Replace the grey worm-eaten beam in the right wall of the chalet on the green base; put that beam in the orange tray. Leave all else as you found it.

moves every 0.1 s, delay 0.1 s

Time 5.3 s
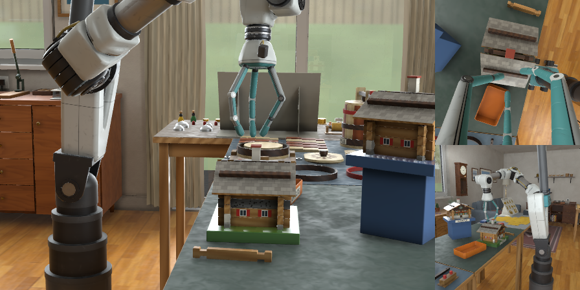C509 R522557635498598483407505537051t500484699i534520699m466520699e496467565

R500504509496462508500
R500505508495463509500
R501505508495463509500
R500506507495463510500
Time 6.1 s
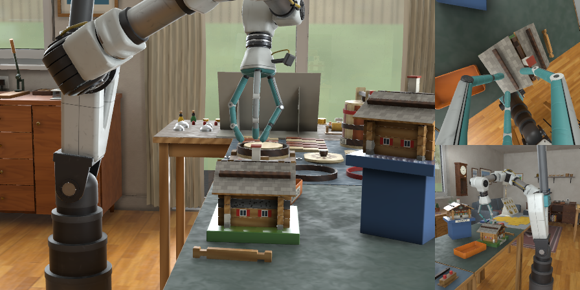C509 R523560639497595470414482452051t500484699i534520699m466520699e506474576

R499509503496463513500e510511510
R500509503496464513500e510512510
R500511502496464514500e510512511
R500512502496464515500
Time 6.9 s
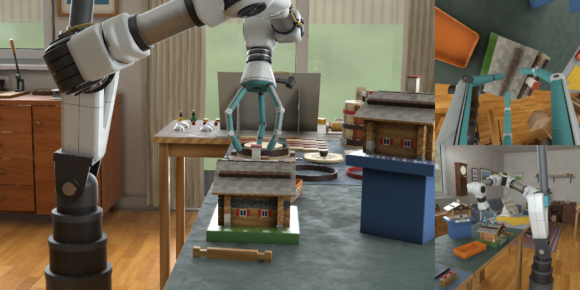C509 R523567639496591460478460411051t500484699i534520699m466520699e512480583

R499504500499493503500
hold
hold
hold
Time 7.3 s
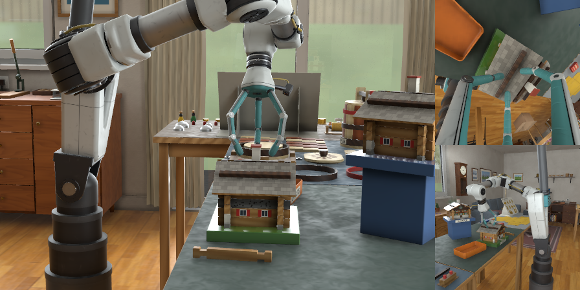C509 R523569638496591458491458410051t500484699i534520699m466520699e513482583

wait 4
R500499500
R501500499
R501504497
R500508495
R499510495
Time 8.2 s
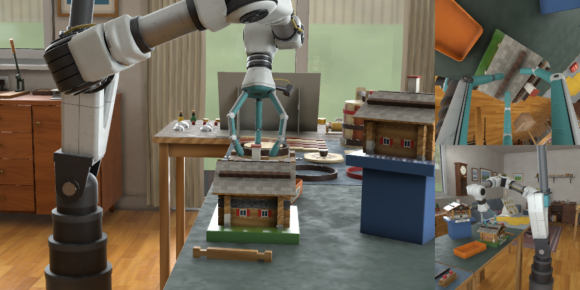C509 R523570637496591458491458410051t500484699i534520699m466520699e513482583

R499508496
R499505498
hold
R499500501
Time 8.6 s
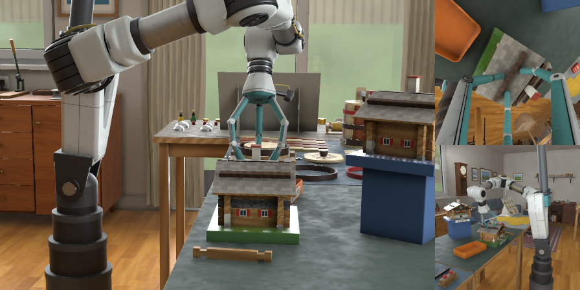C509 R523573636496591458491458410051t500484699i534520699m466520699e513484581

hold
hold
Rt500509500i489493500m511493500
hold
hold
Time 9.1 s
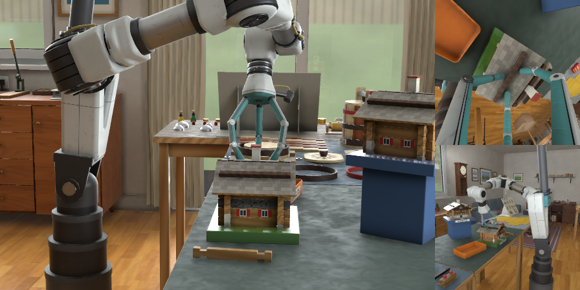C509 R523573636496591458491458410046t500487699i532519699m468519699e513484581

Rt500503500
Rt500505500i497498500m504498500
Rt500506500i496497501m505497501
Rt500507499i495497500m505496500
Rt500508498i495496500m504495500
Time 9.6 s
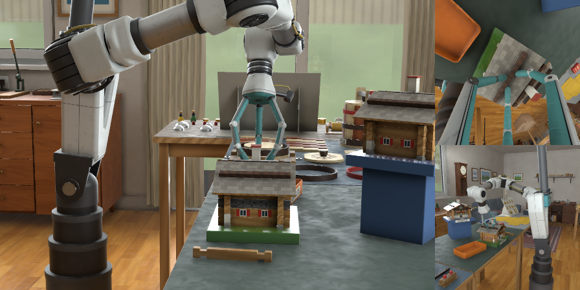C509 R523573636496591458491458410028t500493701i524514700m477514700e513484582

Rt500508497i496495499m503494499
Rt500508495i497494498m501494498
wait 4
R499494503
R501490506
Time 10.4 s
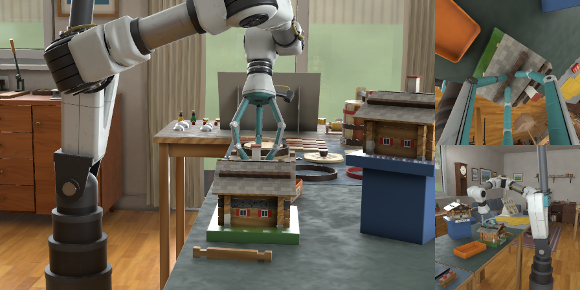C509 R523573636496591458491458410026t500493699i521514700m478513699e513484581

R508488513501500500500
R518491521502499500500
R532499529504500499500
R544507535506500499500
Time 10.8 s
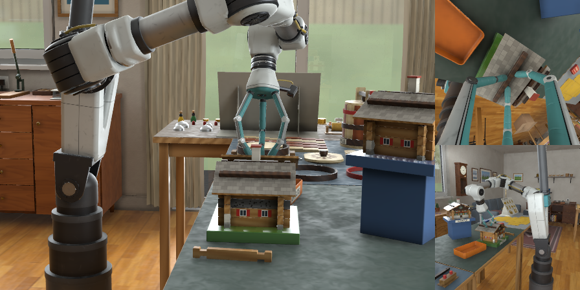C509 R527570640496591459492459409026t500493699i521514700m478513699e513483584

R551513539509500499500
R555517540510499498500
R556517540512499498500e511521524
R556518540513500498500
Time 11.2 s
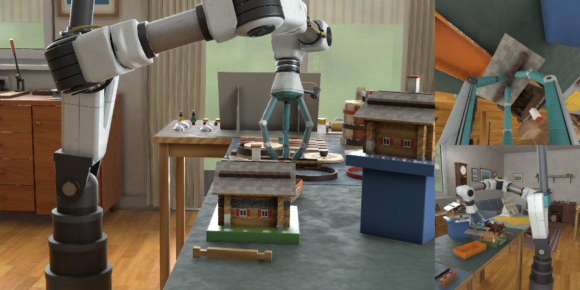C509 R543575653496595468491467406026t500493699i521514700m478513699e517489592

R556518539513500498500
R556518539513500497500
R556519539513500497500
R555520539513500497500
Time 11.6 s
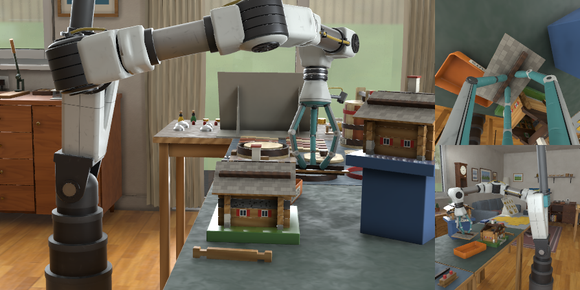C509 R561581667497598481491481402026t500493699i521514700m478513699e521496601

R554523538512499498500
R550526536510499498500
R541529530508500498500
R531530523506500498500
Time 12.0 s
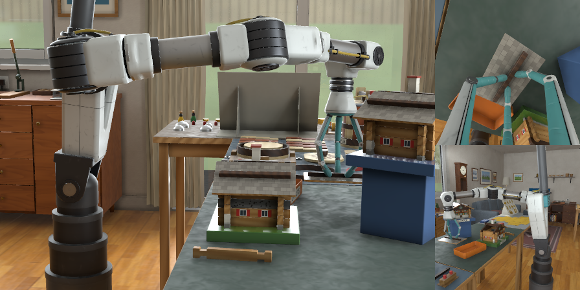C509 R579589679498600494491494401026t500493699i521514700m478513699e523507614

R519526514504500498500
R509520508
R503512503
hold
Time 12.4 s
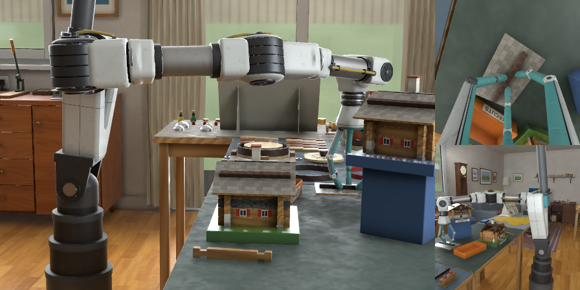C509 R585598684499600498491498400026t500493699i521514700m478513699e522515623

hold
R499499501
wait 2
R499502501499500500500
R499506502498500500500
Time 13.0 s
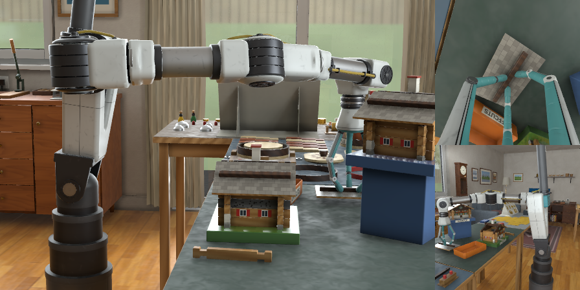C509 R586599685500600499491499400026t500493699i521514700m478513699e522516623

R498507502
R498506502498500500500
hold
hold
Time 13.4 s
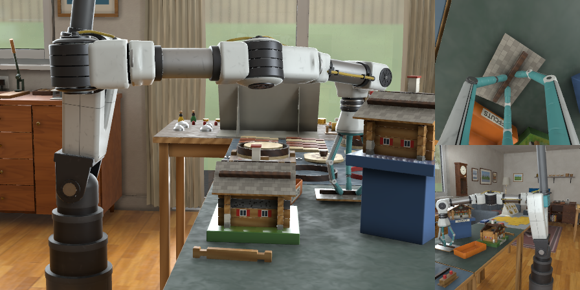C509 R586601685500600497491497400026t500493699i521514700m478513699e522517625

hold
hold
Rt500488500i517510500m483510500
Rt500488499
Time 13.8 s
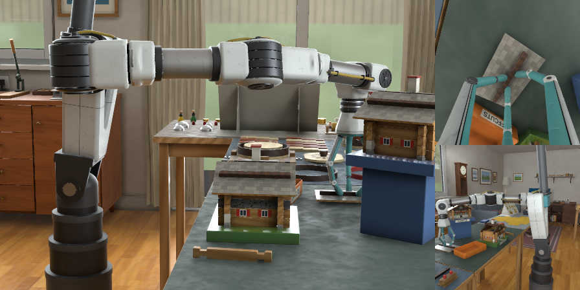C509 R586601685500600496491496400027t500493699i522514700m477514699e522518625

Rt500488499i517510500m483510500
Rt500498501i505503500m496503500
Rt500503501i498498500m503498500
Rt500504501i496496500m505497500
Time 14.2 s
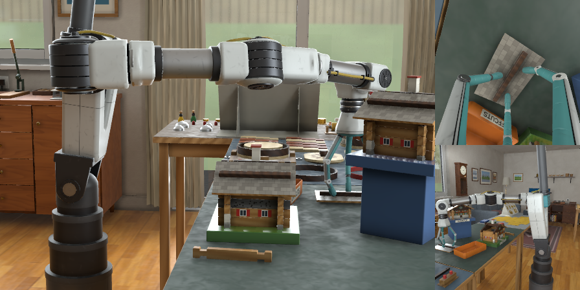C509 R586601685500600496491496400061t500481699i539524700m460524700e522518625

Rm504497500
hold
hold
Ri499500500
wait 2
R499490500
R498479499501500500500
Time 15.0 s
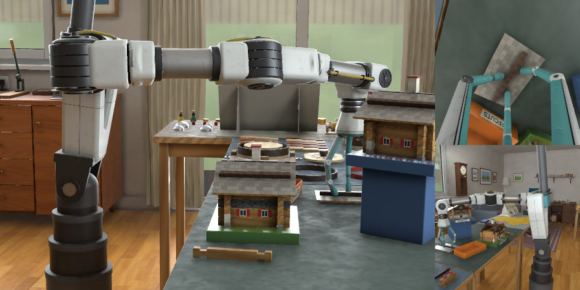C509 R586601685500600496491496400052t500484699i535520700m465520700e522517625

R497463497
R494451494503500499500
R491444489503500499500
R487443484504500499500
